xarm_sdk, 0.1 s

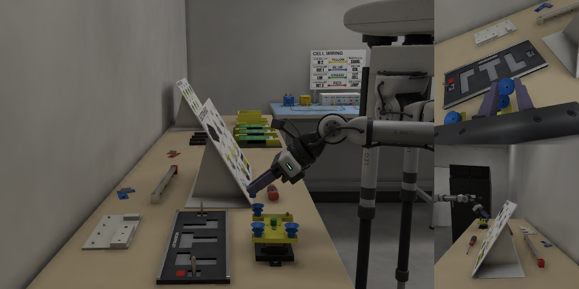R 702 -96 122, 48 -61 -63, -79 -61 -1, 28. Base. Camera 1382 601 436, -62 -76 -21, -77 64 -2
arm.set_servo_cartesian([701.8, -95.9, 121.5, -178.7, -50.9, -53.6])
arm.set_gripper_position(215)
base.move(0.0, 0.0, 0.0)

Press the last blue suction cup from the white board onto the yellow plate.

arm.set_servo_cartesian([675.9, -53.6, 119.6, -179.1, -50.4, -54.2])
arm.set_gripper_position(0)
base.move(0.1, 0.1, 0.0)
